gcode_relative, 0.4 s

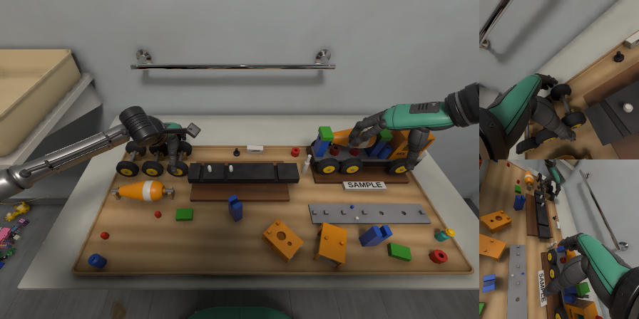R 445 -305 941, 1 0 -100, 55 83 1, 96, tips 15 -12 123, 21 106 124, 4 106 125, -13 107 122, -28 104 102. L 565 185 808, 0 0 -100, -100 1 0, 96, tips 15 17 121, 21 -111 122, 4 -111 123, -12 -111 119, -29 -108 100. Base. Head 0 43. Camera 136 0 1290, 64 0 -77, 0 -100 0

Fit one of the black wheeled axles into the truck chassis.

T2 G91 G1 X-0.3 Y-0.2 Z-3.0 A0.0 B0.0 C0.0 S86.2
T2 M100 (thumb) 0.0 -3.2 0.4
T2 M100 (index) 0.0 0.9 1.2
T2 M100 (middle) 0.0 2.9 -0.5
T2 M100 (ring) 0.1 4.8 0.1
T2 M100 (little) 0.6 3.8 2.0
